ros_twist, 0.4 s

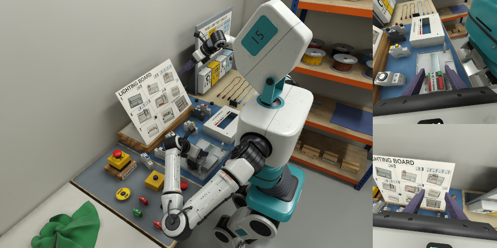R 566 -159 319, 66 10 -74, 4 -99 -10, 66. L 317 96 75, -7 -69 -72, -100 9 0, 66. Base. Camera -84 799 926, 43 -63 -65, -84 -55 -2

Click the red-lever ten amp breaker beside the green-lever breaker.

right_twist: {linear: {x: 0.042, y: 0.001, z: 0.041}, angular: {x: -0.05, y: -0.01, z: 0.04}}
right_gripper: {position: 0.066}
left_twist: {linear: {x: 0.005, y: 0.015, z: 0.056}, angular: {x: 0.00, y: 0.00, z: 0.00}}
left_gripper: {position: 0.066}
cmd_vel: {linear: {x: 0.000, y: 0.000}, angular: {z: 0.000}}
